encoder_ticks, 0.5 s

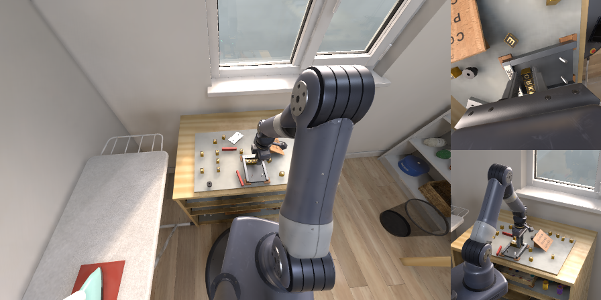R joints -17 42 99 0 39 87, 451 122 52, 0 0 -100, -94 -35 0, 29. Torso joints 509. Base. Head 15 55. Camera 11 173 724, 55 15 -82, 26 -97 0
1853,2524,3174,2051,2496,3033,29,509,0,0,2048,2218,2673

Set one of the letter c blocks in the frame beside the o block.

1852,2520,3174,2050,2500,3034,23,509,0,0,2048,2217,2673
